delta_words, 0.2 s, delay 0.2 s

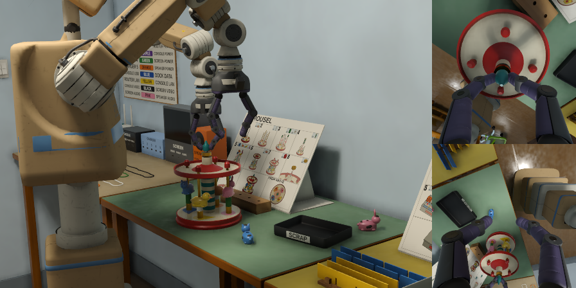R 30 245 1453, 0 100 0, -97 0 -22, 37, tips 0 -27 145, 0 27 146. L -38 345 1805, 0 100 0, 97 0 -25, 14, tips 0 12 144, 0 -18 146. Base. Camera 1356, -1 18 98, 100 3 0

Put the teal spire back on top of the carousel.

R right 0 open 1t500500500i500501500 L left 1 up 1 tipaway 0 close 14t500485492i500524488 B500500500
